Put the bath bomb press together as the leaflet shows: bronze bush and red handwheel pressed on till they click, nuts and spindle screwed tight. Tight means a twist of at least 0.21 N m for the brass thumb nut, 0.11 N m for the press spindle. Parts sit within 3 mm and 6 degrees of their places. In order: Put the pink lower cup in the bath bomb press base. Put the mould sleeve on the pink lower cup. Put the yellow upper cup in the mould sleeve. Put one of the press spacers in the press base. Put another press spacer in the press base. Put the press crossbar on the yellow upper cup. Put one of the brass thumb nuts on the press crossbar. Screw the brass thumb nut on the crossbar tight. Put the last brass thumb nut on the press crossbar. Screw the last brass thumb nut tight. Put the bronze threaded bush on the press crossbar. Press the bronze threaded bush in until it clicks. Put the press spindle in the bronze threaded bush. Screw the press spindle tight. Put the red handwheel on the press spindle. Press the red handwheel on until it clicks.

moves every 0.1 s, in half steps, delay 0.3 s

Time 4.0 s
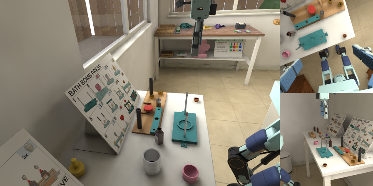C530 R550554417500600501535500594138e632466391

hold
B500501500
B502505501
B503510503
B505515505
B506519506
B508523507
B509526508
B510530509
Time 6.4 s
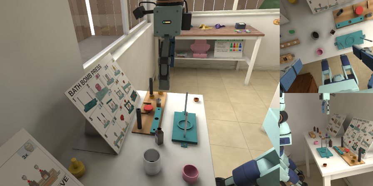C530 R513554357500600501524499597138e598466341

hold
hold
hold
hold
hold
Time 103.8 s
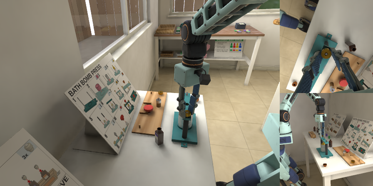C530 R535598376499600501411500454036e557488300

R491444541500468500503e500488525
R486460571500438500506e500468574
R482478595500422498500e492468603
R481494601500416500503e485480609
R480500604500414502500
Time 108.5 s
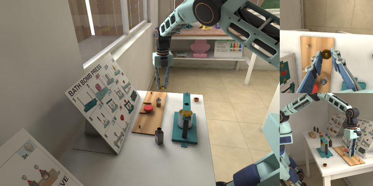C530 R523614460500600502598500517026e550510382

R523460449500406498500
R522460447500404498500
R525462449498406499500
R527460448498404499500
R525460451500404498500
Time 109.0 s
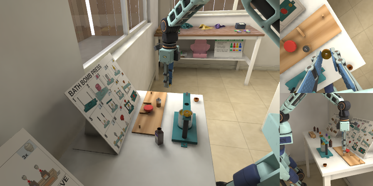C530 R529603446500600502548498588026e560492373

R521464452500406498500
R522470454498408499500
R522472456498406499500
R525472449500404498500
R528474444500406498500
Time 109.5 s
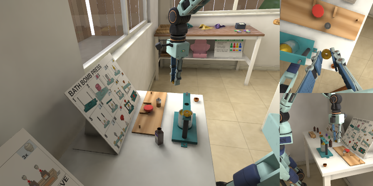C530 R535593432500600502461498592026e574479365

R526482446498406499500
R520494456498412499500
R515508468500438498500
R509518479500466498500
R504514491498488500500
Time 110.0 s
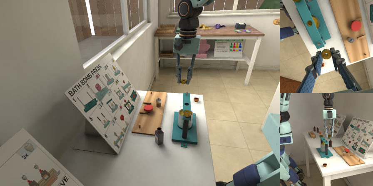C530 R542586417500600501403500526026e587471356

hold
R500498500500500500500
hold
R500500500500498500500
R500506500500486500500
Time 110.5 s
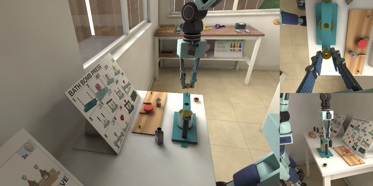C530 R544588412500600500400500495026e589470354

R500510498500472500500
R500512498500466500500
R500512498500464500500
R501514498500464500500
R502514500500468500500
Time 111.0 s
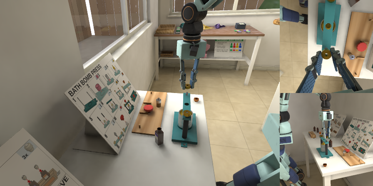C530 R544589412501600501401501484026e589470355

R500514500500478500500
R500514500500488500500
R500516500
R500516500
R500512500500500500500
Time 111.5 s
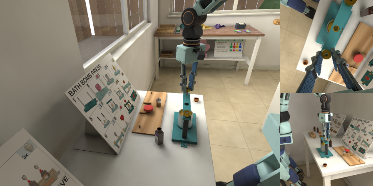C530 R544593412501600501410501456026e589471357

hold
hold
R500502500500546500500
R500502500500592500500
R500502500500610500500
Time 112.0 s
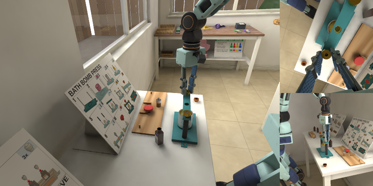C530 R544596412501600501411501454026e588472358

R500502500500610500500
R500502500500610500500
R500502500500610500500
R500502500500608500500e482500486
R500502500502610500500
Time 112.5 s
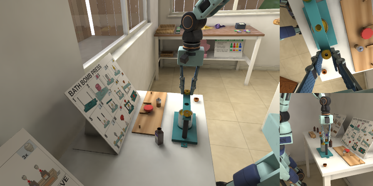C530 R544596412500600500407500537026e586472357

R500502498502608500500
R500502498500610502500
R500502498500610502500
R500502498500608500500
R500502498500608500500
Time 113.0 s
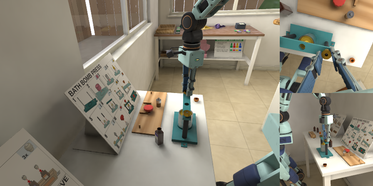C530 R544596412500600501484499599026e582472353

R500502498500608500500
R500502498500608500500
R500502498500608500500
R498502499500608500500
R498502499502610500500
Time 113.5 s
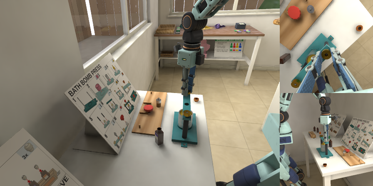C530 R544596412500600501577499563026e578472351

R498502499502612500500
R498502499500610500500e472508480
R498502499500610502500
R498502500500610500500
R498502500500610500500
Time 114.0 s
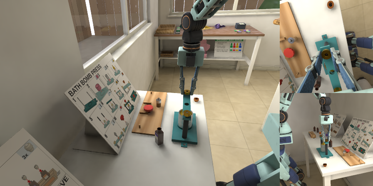C530 R544596412501600501594500466026e573474347

R498500500500610500500
R498500500502610500500
R498500500502608500500
R498500500502610501500e459524475
R498500500502610501500
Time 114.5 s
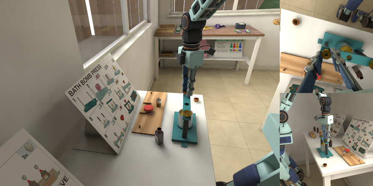C530 R544596412501600500519500402026e565477342

R498500500502608500500
R499500502500608500500
R499500502502606500500
R500502502502600500500e441552469
R499500502502562500500
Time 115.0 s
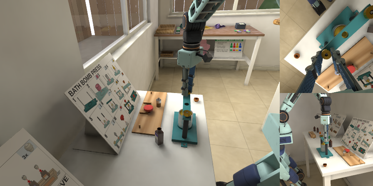C530 R544596412501600500425500434026e554483336

R499500502502524500500e477522489
hold
hold
R500500500
R500500500500498500514
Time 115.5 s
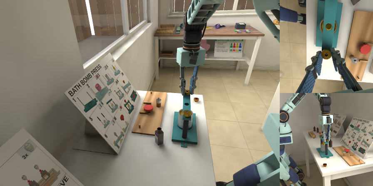C530 R544596412500600500401501488026e544492331

hold
hold
hold
R500502500500492500500
R500502500500456500500
R500500500500418500500
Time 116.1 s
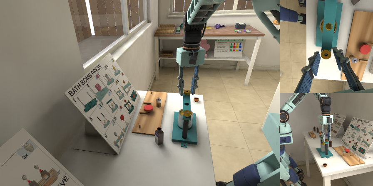C530 R544596412500600500401501487040e544492330

R500498500500400500500
R500498500500396498500
R500500500500396498500
R500500498500398500500
R500500500500398500500
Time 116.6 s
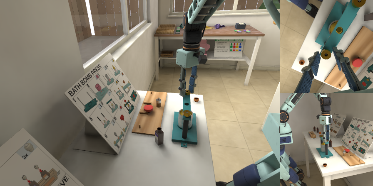C530 R544596412500600500421501439040e550487333

R500500500500396500500
R498500499500394500500
R500498498498396500500
R500498500498398499500
R500500500500396500500
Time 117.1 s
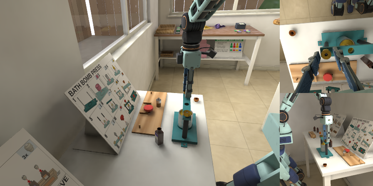C530 R544597412501600501506501400040e560479339

R500500500500396500500
R502500500500396500500
R502500500500398500500
R502500500500394500500
R500500500500396498500
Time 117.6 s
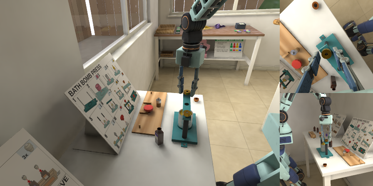C530 R544596412501600501587500451040e569475345

R500500500500396498500
R500500500498396500500
R502500500498398500500
R500500500500396500500
R500500500500396500500
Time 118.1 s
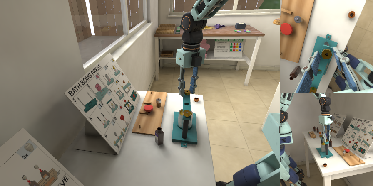C530 R544596412501600502589499545040e576473349

R500500500500396498500
R500500502500398498500
R500500500500398500500e507500504
R500498500500396500500
R500498500500398500500
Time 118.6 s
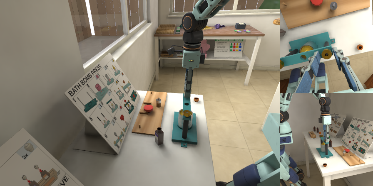C530 R544596412500600501511499599040e580472352

R500500502500398500500
R500502502500396500500
R498500500500396500500
R498500500500396498500
R500500500500404498500
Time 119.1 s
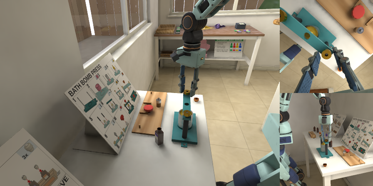C530 R544596412500600501424500565040e583472354

R500500500500440500500
hold
R500500500500498500500
R500500500500500500460
hold
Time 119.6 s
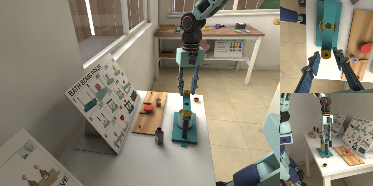C530 R544596412501600501401501486040e585472357

hold
hold
hold
hold
R500500500498508500500
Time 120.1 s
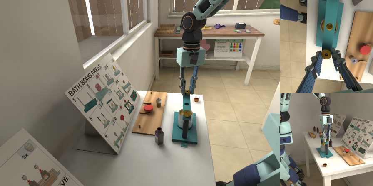C530 R544596412501600501401501485027e586472357

R500500500500546500500
R500502500500588500500
R500502500500608502500
R500502500500612500500
R500500500500610500500
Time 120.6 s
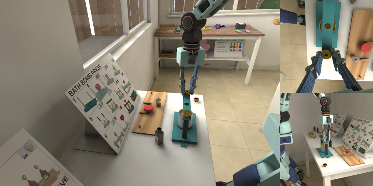C530 R544596412501600500400501499026e585472357

R500500498500610500500
R500500498500610500500
R500500498502610500500
R500500498502610500500
R500500498500612502500
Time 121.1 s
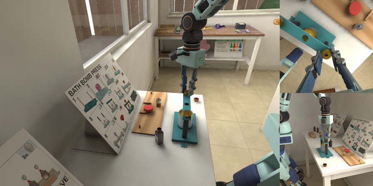C530 R544596412500600500448500586026e582472354

R500500498500610502500e482502484
R500500498500612500500
R500500498500610500500
R500500498502610500500
R500502498500610500500
